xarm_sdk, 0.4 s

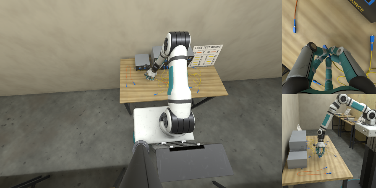R 604 52 54, 7 30 -95, -24 -92 -31, 9, tips 0 -11 137, 10 -4 147, 8 10 132, -9 10 132, -11 -4 147. Base. Camera 4 182 950, 41 -3 -91, -8 -100 0
arm.set_servo_cartesian([603.6, 51.6, 54.1, -162.2, 0.3, -14.4])
arm.set_gripper_position(48)
arm.move_thumb(0.0, -11.4, 137.1)
arm.move_index(10.4, -3.7, 146.9)
arm.move_middle(8.2, 9.9, 131.7)
arm.move_ring(-8.6, 9.9, 131.8)
arm.move_little(-11.0, -3.7, 147.3)
base.move(0.0, 0.0, 0.0)

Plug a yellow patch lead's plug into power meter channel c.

arm.set_gripper_position(80)
arm.move_thumb(0.0, -25.3, 146.9)
arm.move_index(6.9, -2.0, 146.2)
arm.move_middle(6.2, 9.4, 130.4)
arm.move_ring(-6.3, 8.9, 130.2)
arm.move_little(-5.6, -1.7, 146.4)
